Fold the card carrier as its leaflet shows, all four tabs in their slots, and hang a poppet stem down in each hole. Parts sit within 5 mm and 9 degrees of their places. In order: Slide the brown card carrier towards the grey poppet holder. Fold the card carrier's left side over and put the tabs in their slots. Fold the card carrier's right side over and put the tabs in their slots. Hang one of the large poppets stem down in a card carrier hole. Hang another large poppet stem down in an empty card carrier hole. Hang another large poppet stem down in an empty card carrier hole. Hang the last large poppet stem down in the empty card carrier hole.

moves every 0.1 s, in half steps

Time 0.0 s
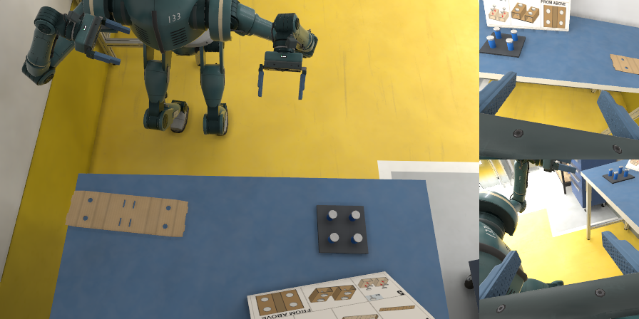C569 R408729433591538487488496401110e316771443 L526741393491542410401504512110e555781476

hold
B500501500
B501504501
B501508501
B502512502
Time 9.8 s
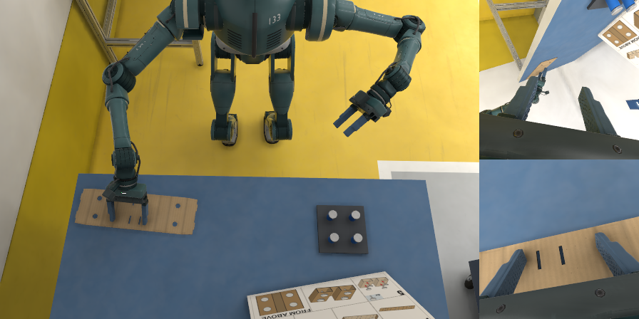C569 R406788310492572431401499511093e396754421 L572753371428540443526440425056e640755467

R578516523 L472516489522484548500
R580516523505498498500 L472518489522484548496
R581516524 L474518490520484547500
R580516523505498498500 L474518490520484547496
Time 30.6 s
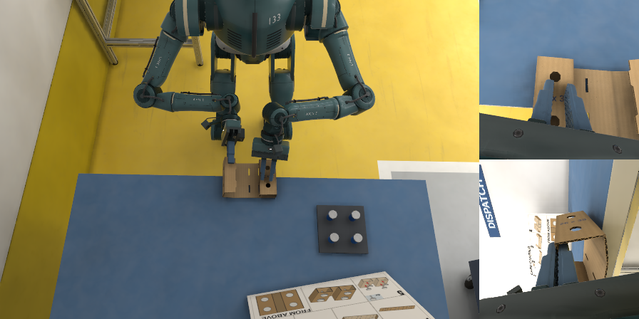C569 R487775354501500400479598499002e414781422 L517780341491575434401500513016e589758401

R540510503499496583500e526472462
R540512503498496585500
R540516503499496583500
R539520502500496581500
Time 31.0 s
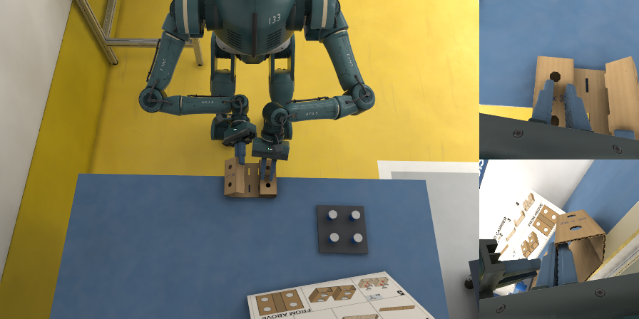C569 R495778354501499400427569499002e420776414 L517780341491575434401500513015e589758401

R534522502500496577500
R528522502499496570500e522474475
R519516502500496553500
R513510501501496536500
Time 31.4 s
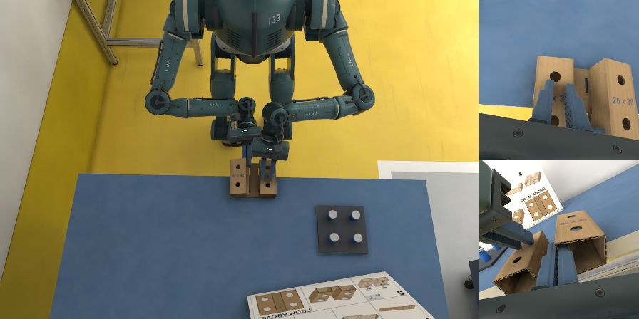C569 R501782354501500400402519499002e426772409 L516780341491575434401500513015e589758401

R508506502501496518500
hold
hold
hold
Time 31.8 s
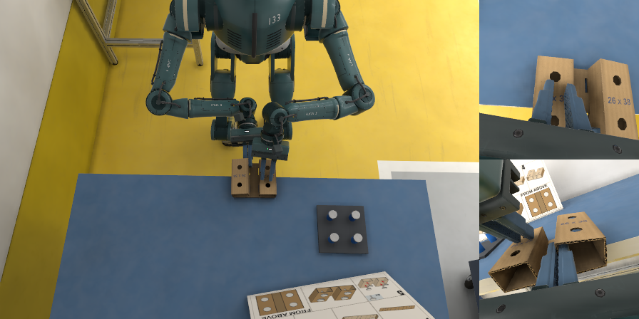C569 R501783354501500400401511499002e426771408 L516780341491575434401500513015e589758401

R508506502500496509500
R508512502501496518500
R508512502500496515500
R506510501
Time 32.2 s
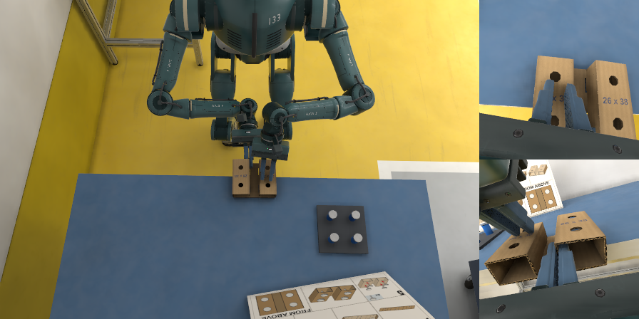C569 R502785354501500400400502499002e427771408 L516780341491575434401500513015e589758401

R504508502501496503500
R499504502
R497502501
R497502501
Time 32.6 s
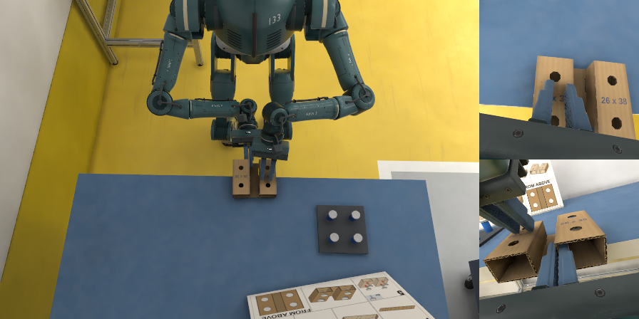C569 R502785354502500400400500498002e427771408 L516780341491575434401500513015e589758401

R499506502500498500500
R501508503499498502500
R501510503
R501512503
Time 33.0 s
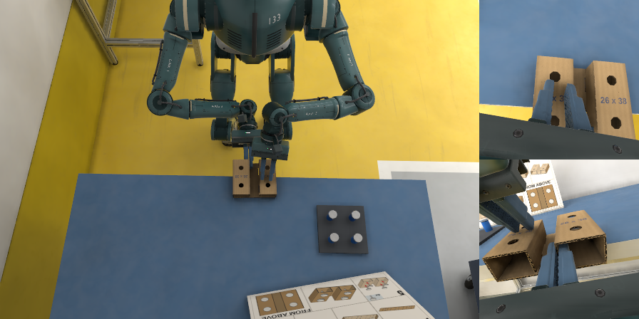C569 R502786354502499400400499498002e427771408 L516780341491575434401500513015e589758401

R501512503
hold
hold
R502504501 L502496496
R503500499 L502478496
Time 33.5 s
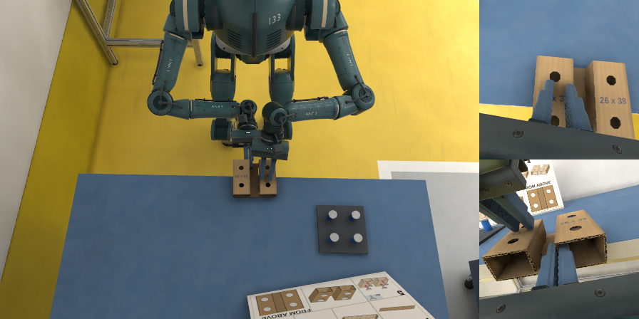C569 R502786354502498400400498498002e427771408 L516780341492575435401500513016e589758401

R508498493 L499458497
R517498482 L503450499500500500504
R536500466 L523456489500496500500
R552502454 L546464477500492500506
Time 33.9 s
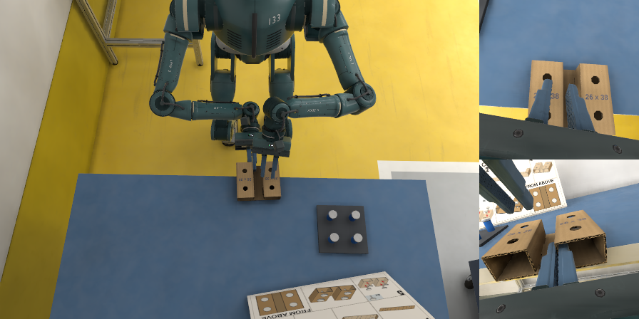C569 R506785351503500400400499497002e431771407 L518771340492575435401500512020e589754400

R559500448 L563472469500490500500
R556500451 L568476467502490501505
R539500463 L571480465502490501500
R526500477501500498515e529492494 L573486465501488498506
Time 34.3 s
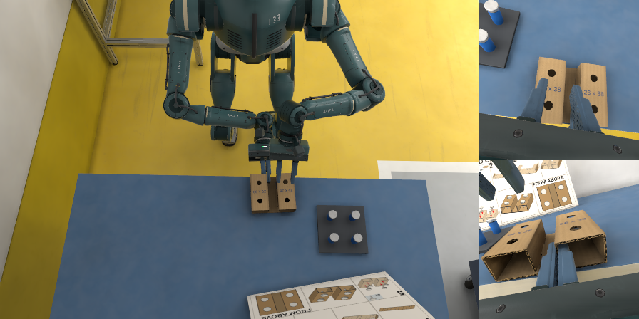C569 R517785341503500400400499497002e442770404 L532765333496576435400499505031e595750402

R512500488501500498514 L573492465501488498500
L574494464500490500505
R499502502 L574498464500490500500
R499502506 L574500464500488500504
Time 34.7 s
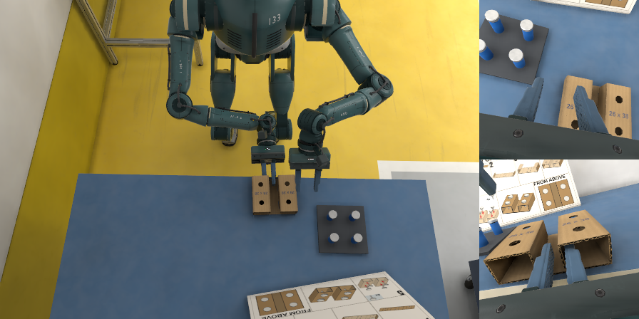C569 R518785339503500400400500497016e444770404 L547764326502576435400500497042e601749405

R499502517 L571502465500488500500
R499500530 L573504465500490500500
R499500546 L565506468500490500500
R492498551504500502510 L556508473500492500500
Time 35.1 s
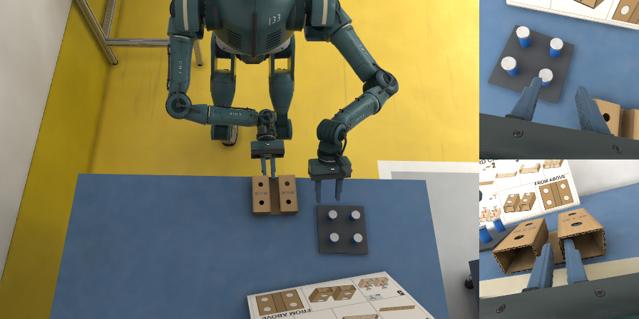C569 R518785345503500400400500497016e443771405 L562765319507577436401500489046e605748407

R453490544522502501500 L540508479500494500500
R411478527539504500516 L526506488
R388472510551504499500e391454507 L510502493500498500500
R383472495553504500510
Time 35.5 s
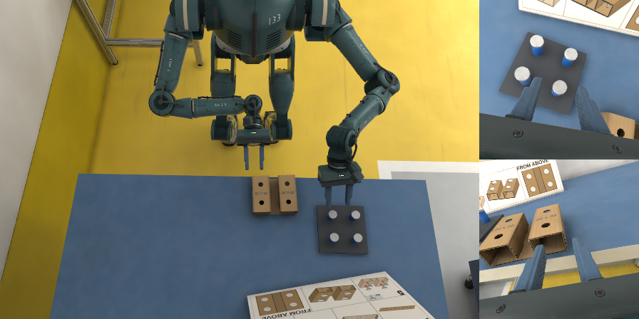C569 R506783352502519402400500498036e427767406 L568766316508577436401500487046e606749407

R389472487551504499500
R400474483547504499500
R427478486536502499500
R454486490522502499500
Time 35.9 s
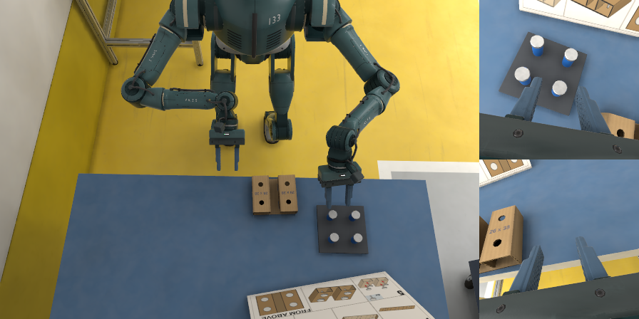C569 R483777349499553415400500501044e410757410 L568766316509577436401500486046e606749407

R478494496511502501500
hold
R498500499
hold
L500502500
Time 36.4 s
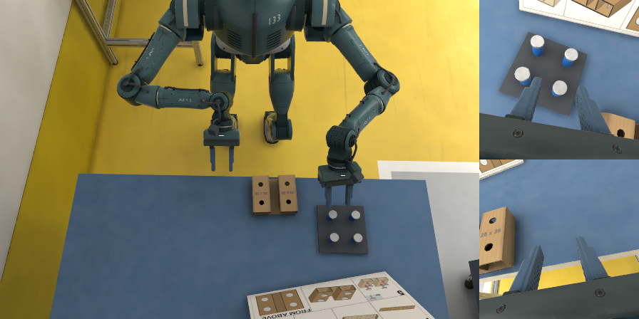C569 R480776349499557418400500502044e409755411 L568766316509577436401500486046e606749407

L498510490
L495518478
L492530474
L493538477
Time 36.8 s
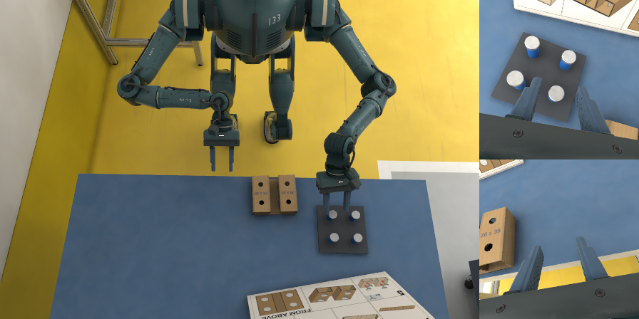C569 R480776349498557418400500502044e409755411 L567771312509577437401500486046e604750406

L498542486
L498540495
L500532500
L502520501
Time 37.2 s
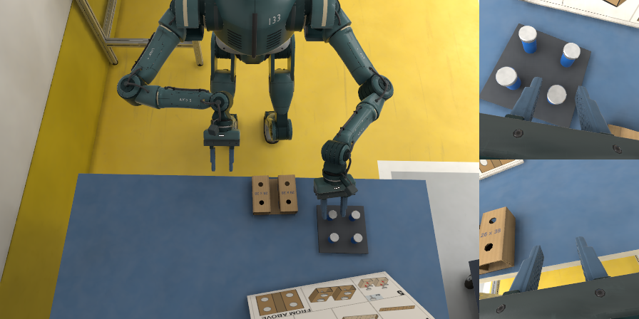C569 R480776349498557418400500502044e409755411 L567778311509577436401500486046e603753406

L500508500
hold
hold
L500500500500500500468
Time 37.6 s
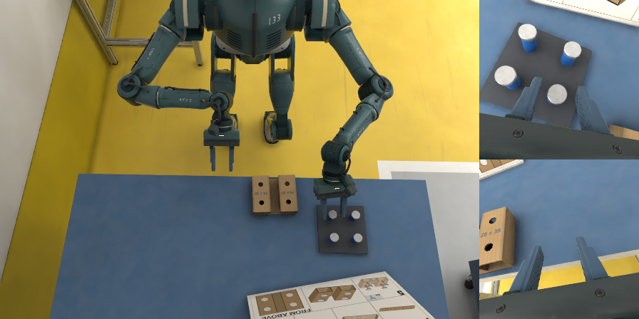C569 R480776349498557418400500502044e409755411 L567779311509577436401500486045e603754406

hold
hold
hold
hold
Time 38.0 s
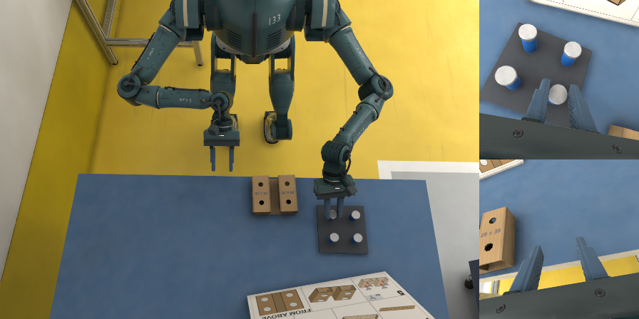C569 R480776349498557418400500502044e409755411 L567779311509577436401500486024e603754406

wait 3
L500488500
L500474500
L500458500
L500450500
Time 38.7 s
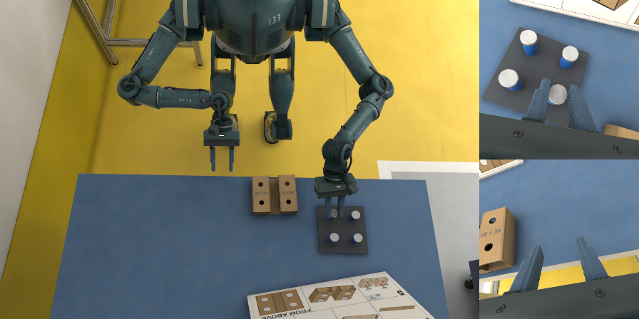C569 R480776349498557418400500502044e409755411 L567774311509577436401500486024e602751406

L489452504500502500500
L474458508500504500500
L445466514500506500500
L423472520500506500500
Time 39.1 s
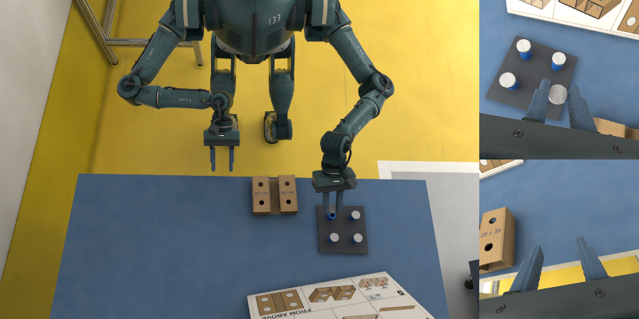C569 R480776349498557418400500502044e409755411 L563766312507577436401500488024e600748404

L408482524501508498500
L402490526501510498500
L402498526500508500500
L402502526499508502500
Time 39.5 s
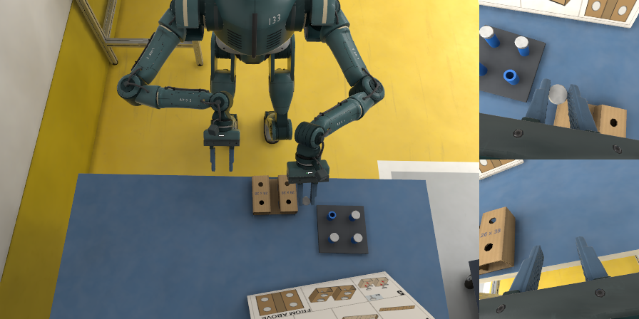C569 R480776349498557418400500502044e409755411 L544763316504577436400500494024e591747400

L404508526500508500500
L404512526500510500500
L410518524500510500500
L419522522500508500500
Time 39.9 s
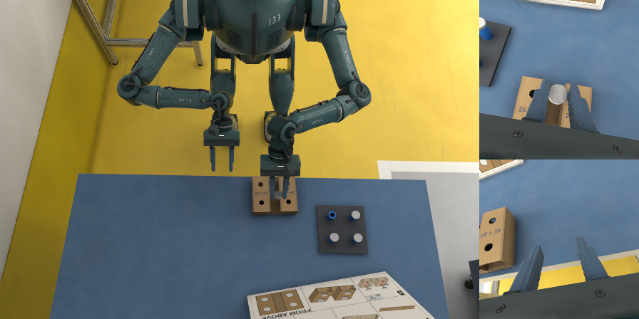C569 R480776349498557418400500502044e409755411 L522765322500577436400500501024e581748397

L442522515500506500500
L463516509
L483510503
hold
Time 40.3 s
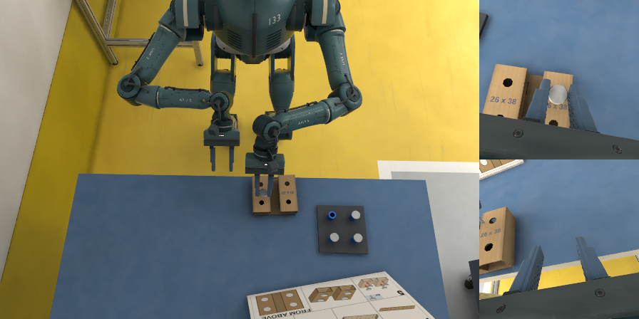C569 R480776349498557418400500502044e409755411 L513769325498577436400500503024e576749396

hold
hold
L499504493
L498508486
L496510480
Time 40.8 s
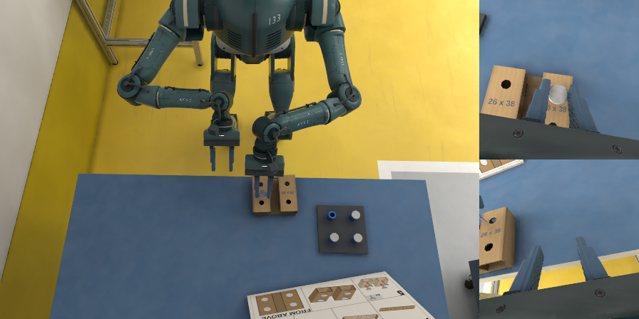C569 R480776349498557418400500502044e409755411 L513770323498577436400500503024e575749396

L496512480
L499520488
L500526496
L501528498
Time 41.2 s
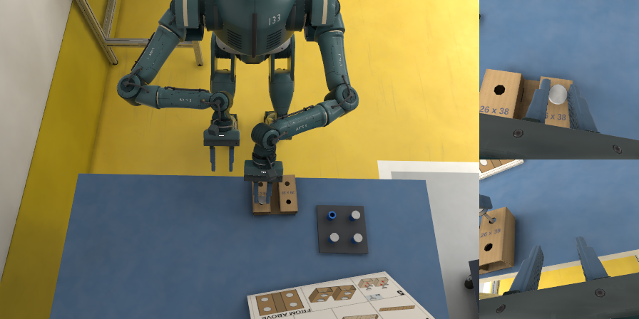C569 R480776349498557418400500502044e409755411 L512774321498577436400500503024e574751396

L500526500
L500524500
L500518500
L500510500
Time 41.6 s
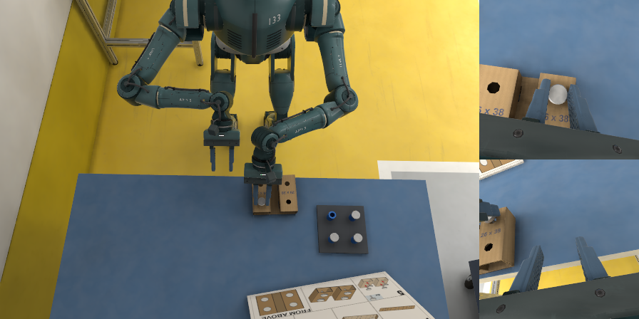C569 R480776349498557418400500502044e409755411 L512779320498577436400500503024e574753396

L500506500
hold
hold
hold
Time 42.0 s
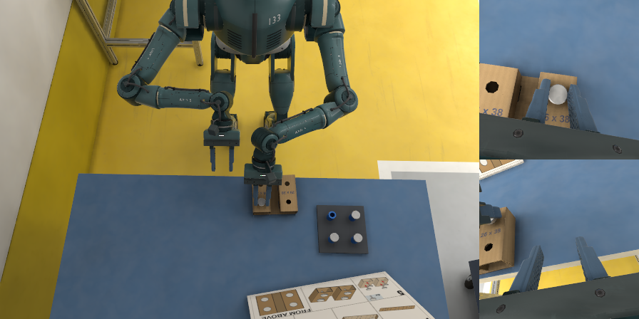C569 R480776349498557418400500502044e409755411 L512779320498577436400500503024e574754396

L500500500500500500514
L500500500500500500511
hold
hold
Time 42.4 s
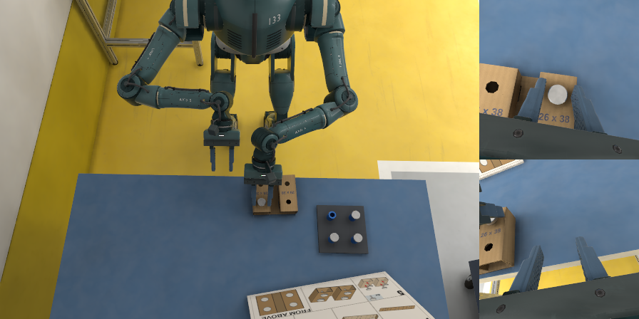C569 R480776349498557418400500502044e409755411 L512779320498577436400500503035e574754396

L500494500
L500486500
L500472500
L500460500
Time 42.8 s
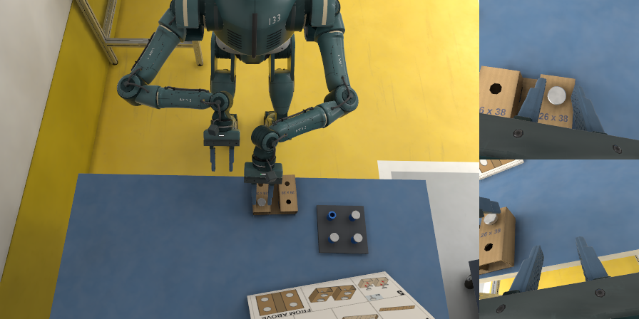C569 R480776349498557418400500502044e409755411 L512775320498577436400500503035e574752396

L520454489497498501503
L555454472497496501500
L588460457496492500504
L600472451496490500500
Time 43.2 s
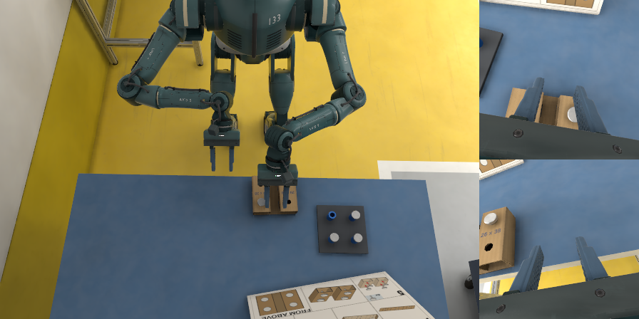C569 R480776349498557418400500502044e409755411 L525767314500575434400500499040e578748396

L600482449496490500500
L601490447496492500500
L603494448494492499505
L603498448494490499500
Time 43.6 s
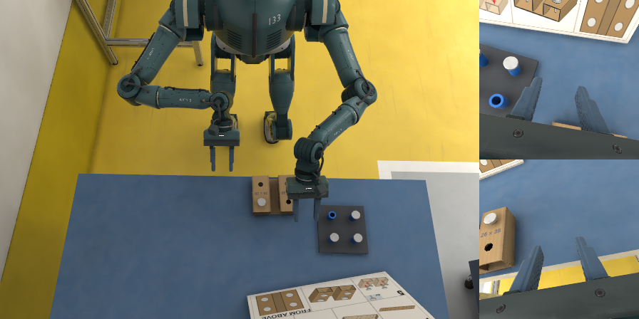C569 R480776349498557418400500502044e409755411 L546765304505573432400500493045e586746398

L600500449494490499500
L595506451496492498500
L580508460496494498500
L555508472496496500500
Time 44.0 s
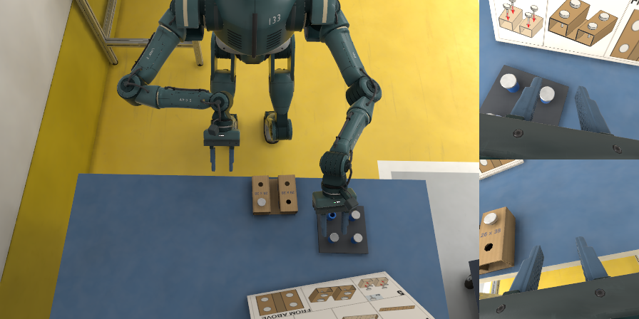C569 R480776349498557418400500502044e409755411 L564766295509571430401500488045e590745399

L529506485497496501500
hold
hold
hold
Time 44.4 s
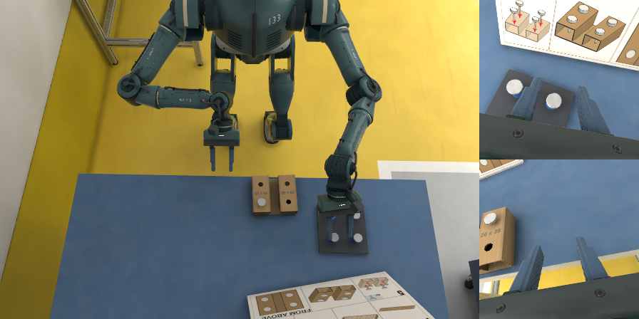C569 R480776349498557418400500502044e409755411 L567767293509570430401500486045e590745399

hold
L500512500
L499524502
L499536502
L500538500
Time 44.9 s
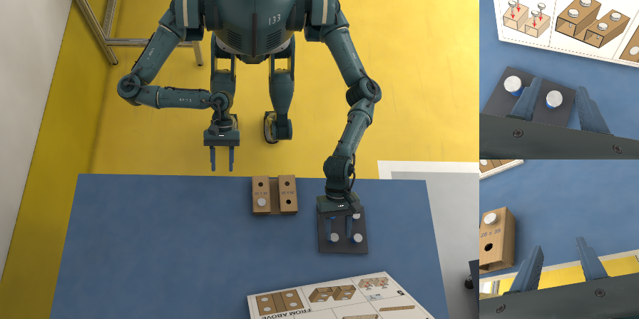C569 R480776349498557418400500502044e409755411 L567771294510571430401500486045e591748399

L498538499
L500536500
L500526500
L500516500
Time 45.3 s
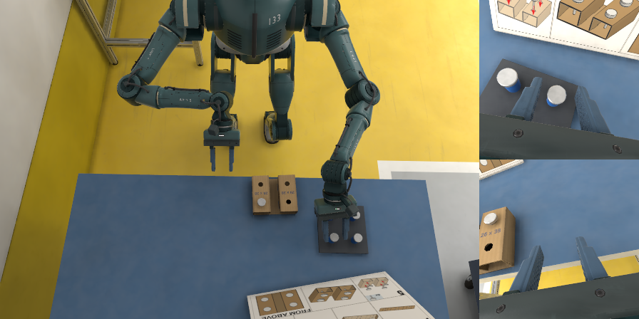C569 R480776349498557418400500502044e409755411 L567778293510570430401500486045e591751400

hold
L500502500
L500500500500500500468
hold
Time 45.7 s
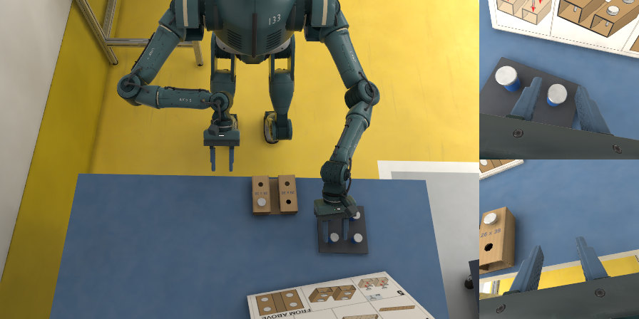C569 R480776349498557418400500502044e409755411 L567779294510570430401500486045e591751400

hold
hold
hold
hold
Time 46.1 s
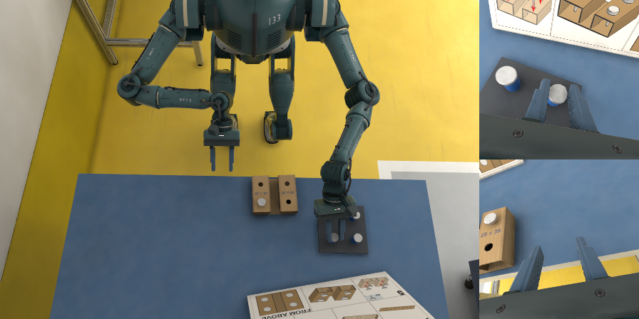C569 R480776349498557418400500502044e409755411 L567779294510570430401500486024e591751400

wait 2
L500486500
L500472500
L500458500
L499454502
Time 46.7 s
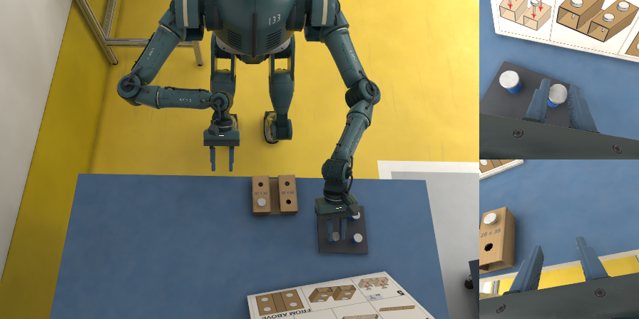C569 R480776349498557418400500502044e409755411 L567774294510570430401500486024e591749400

L492450507500502500500
L480456519500504500500e511478501
L461464542500504500500
L443474562500506500500
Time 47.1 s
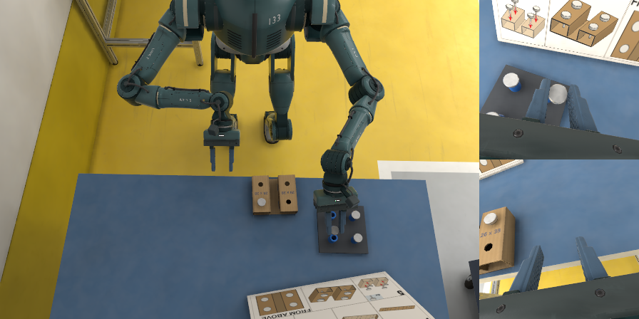C569 R480776348498557418400500502044e409755411 L563765298508570429401500488024e593745400

L429486573500506500500
L428496575500506500500
L426506574502506501500
L429512573502506501500
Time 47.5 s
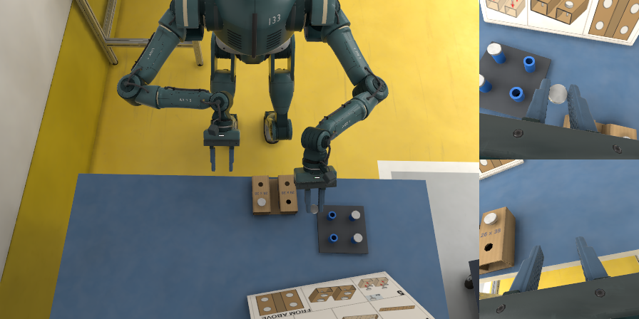C569 R480776349499557418400500502044e409755411 L548763313505570429400500493024e596748402

L430520571502506501500
L438528564501506498500
L455526545500504500500
L471520529502502501500
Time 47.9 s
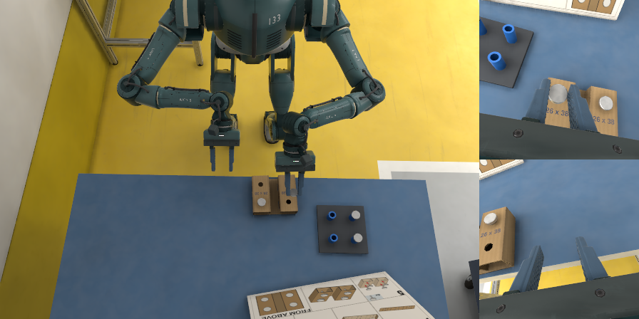C569 R480776349498557418400500502044e409755411 L535767325503570429400500497024e595751402

L487512514502502501500
hold
hold
hold
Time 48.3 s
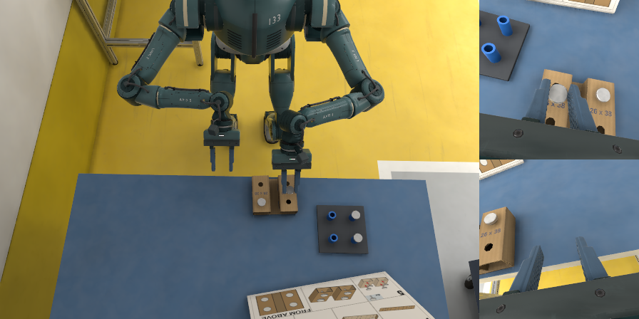C569 R480776349498557418400500502044e409755411 L534769327502571429400500497024e595752402

L501502489
L500506476
L500510471
L500514476
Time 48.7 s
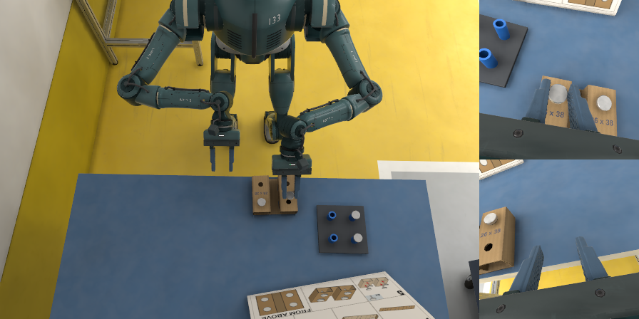C569 R480776349498557418400500502044e409755411 L534770323502571429400500497024e593752401

L500520485
L499526493
L499528497
L500528500
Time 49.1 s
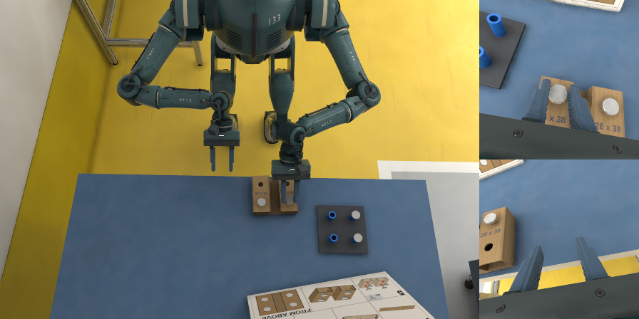C569 R480776349498557418400500502044e409755411 L534776321502571429400500497024e592754401

L500522500
L500516500
L500512500
L502508501
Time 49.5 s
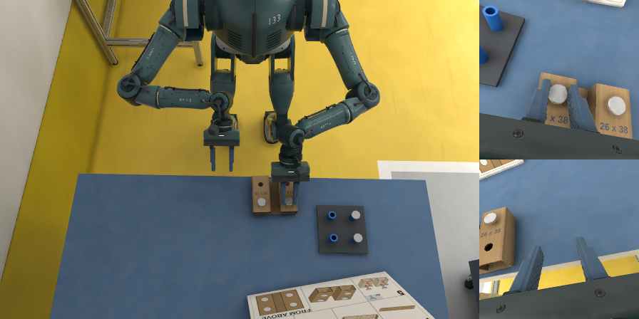C569 R480776349498557418400500502044e409755411 L534779321502571429400500498024e593756402

hold
L500500500
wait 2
L500500500500500500514
L500500500500500500511
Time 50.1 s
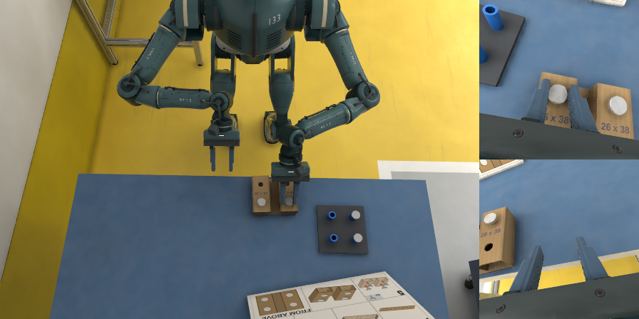C569 R480776349498557418400500502044e409755411 L534779321502571429400500497029e593756402

hold
hold
L500494500
L500486500
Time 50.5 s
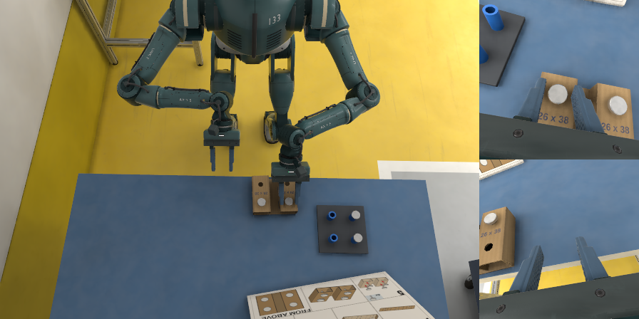C569 R480776349498557418400500502044e409755411 L534779321502571429400500497035e593756402

L500472500
L499462502
L517454497500498500503
L549452489502494501500
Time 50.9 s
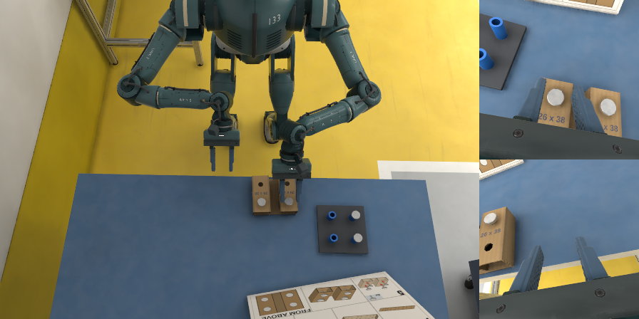C569 R480776349498557418400500502044e409755411 L535772321502570429400500497035e593753401

L580460484504492500505
L592472481504492500500
L596482478504492500500
L598490479504490500500
